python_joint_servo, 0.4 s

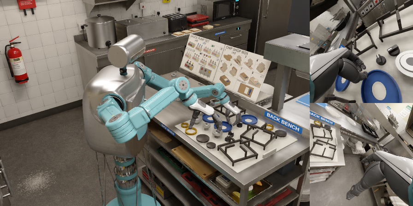R joints 125 61 -93 111 -97 82 -130, 491 -283 319, 0 0 -100, 100 0 0, 96, tips 15 -12 123, 21 106 124, 4 106 125. L joints 53 21 -31 78 33 -75 9, 629 196 54, 0 0 -100, -96 26 0, 9, tips 16 -35 122, 21 -57 124, 4 -61 124. Torso joints 347. Base. Camera 546 -1344 1006, -21 86 -47, 98 21 -5
right.servo_j([2.178, 1.069, -1.625, 1.935, -1.694, 1.434, -2.265])
right.gripper.move(0.096)
right.move_thumb(0.015, -0.012, 0.123)
right.move_index(0.021, 0.106, 0.124)
right.move_middle(0.004, 0.106, 0.125)
left.servo_j([0.920, 0.364, -0.537, 1.360, 0.570, -1.303, 0.163])
left.gripper.move(0.009)
left.move_thumb(0.016, -0.035, 0.122)
left.move_index(0.021, -0.057, 0.124)
left.move_middle(0.004, -0.061, 0.124)
torso.move(0.347)
base.move(0.000, 0.000, 0.000)

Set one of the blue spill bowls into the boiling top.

left.servo_j([0.895, 0.361, -0.541, 1.341, 0.561, -1.263, 0.156])
left.gripper.move(0.018)
left.move_thumb(0.015, -0.030, 0.124)
left.move_index(0.021, -0.063, 0.126)
left.move_middle(0.004, -0.063, 0.125)
